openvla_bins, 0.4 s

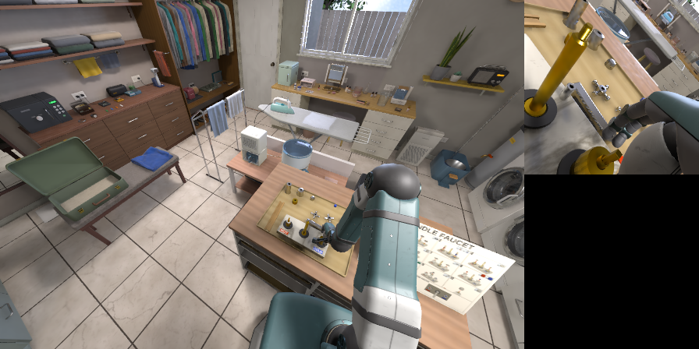R 316 321 891, 0 70 71, 29 -68 67, 51, tips 12 13 124, 24 79 126, 7 79 125. Base. Camera 941, 0 -70 -71

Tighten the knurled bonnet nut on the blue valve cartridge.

114 128 128 129 123 122 127 129 129 128 128 128 128 128 128 128 128 128 128
